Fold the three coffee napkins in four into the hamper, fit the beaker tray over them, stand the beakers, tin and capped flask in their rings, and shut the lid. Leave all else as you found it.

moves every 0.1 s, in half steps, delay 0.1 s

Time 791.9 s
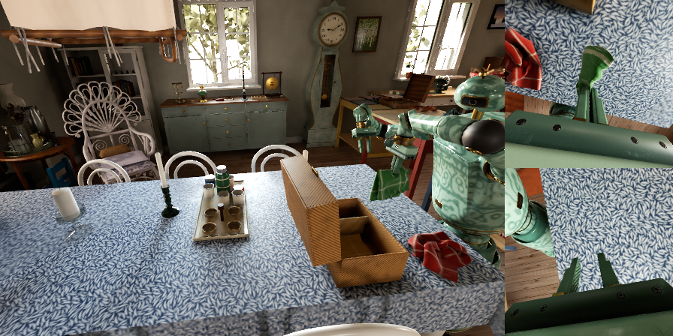C526 R649628549504589454400500491031e698618607 L646620472497600500484500599003e653555400

hold
hold
hold
hold
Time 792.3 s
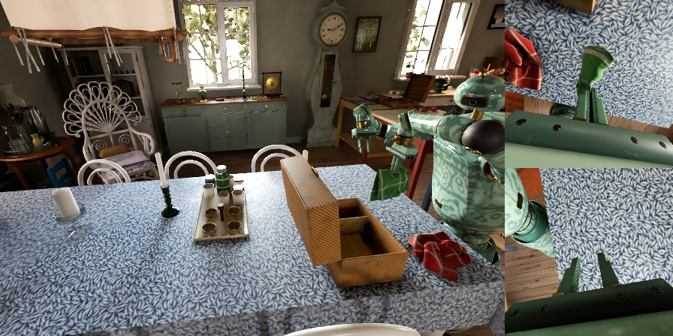C526 R649628549504589454400500491031e698618607 L646620472497600500484500599003e653555400

hold
hold
hold
hold
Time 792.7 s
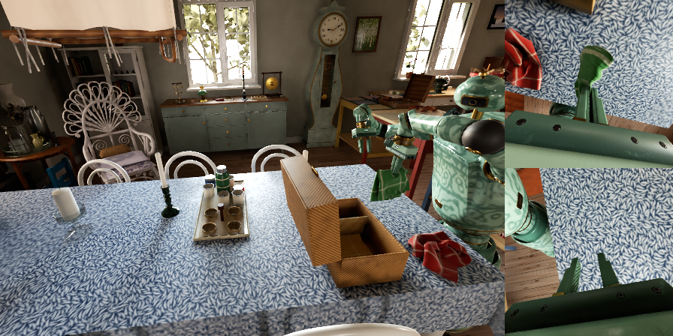C526 R649628549504589454400500491031e698618607 L646620472497600500484500599003e653555400

hold
hold
L493488480500500502500
L486476461
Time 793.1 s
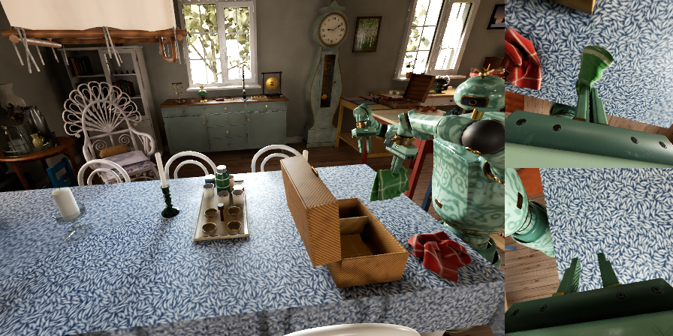C526 R649628549504589454400500491031e698618607 L646620472497600500484500599003e653555400

L484472451498502502500
L484472453498502502500
L484472455498500502500
L484472453498500504500
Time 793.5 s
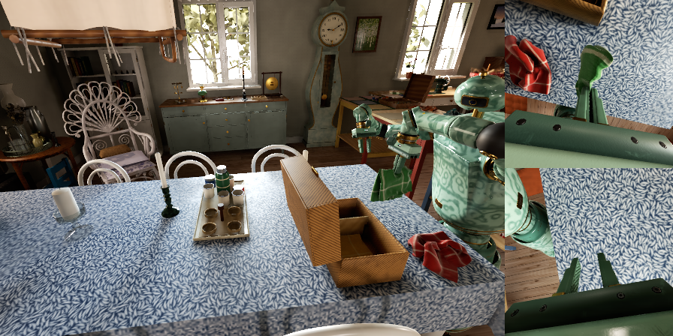C526 R649628549504589454400500491031e698618607 L642614463495600500485500599003e657555392

L484474453
L484474453498502502500e518510463
L484472453498502502500
L484472453
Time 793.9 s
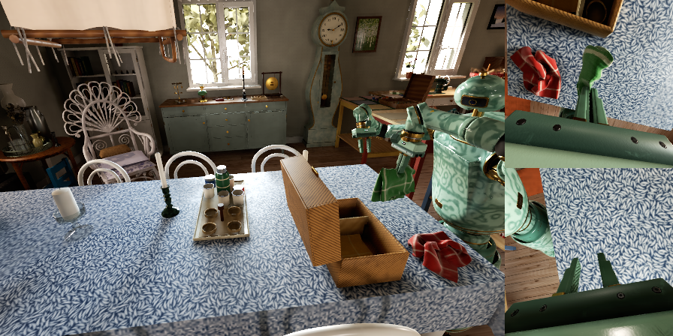C526 R649628549504589454400500491031e698618607 L638608452493600499486500599003e663557382

L486472455498500502500
L484474455498500502500
L476482457498500504500
L470490459
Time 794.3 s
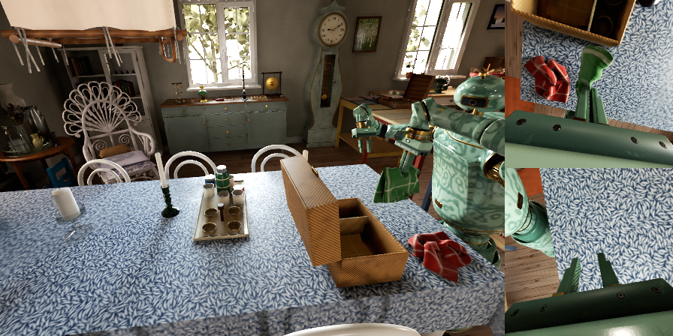C526 R650628549504589454400500491031e698618607 L634603443492600499486500599003e666557377

L468492461500502502500
L470494461500502502500
L470494459498500504500
L468492461498500504500
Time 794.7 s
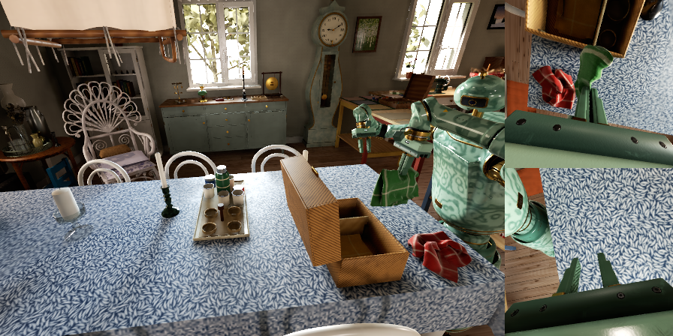C526 R649628549504589454400500491031e698618607 L628601434490600499487500599003e668560373

L468492461
L468492461500500502500
L470494461500500504500
L470494461
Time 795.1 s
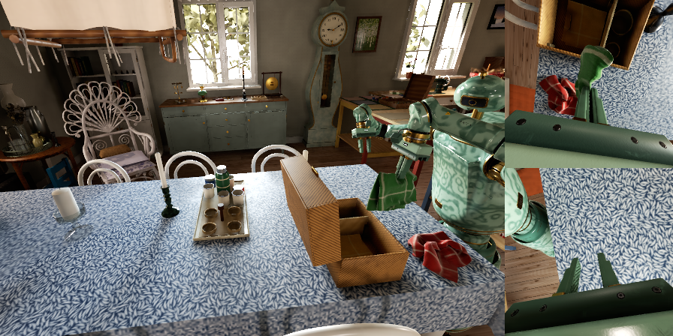C526 R649628549504589454400500491031e698618607 L620600426489599499487500599003e669563370

L468492461498502504500
L468494461
L466498461
L462502460
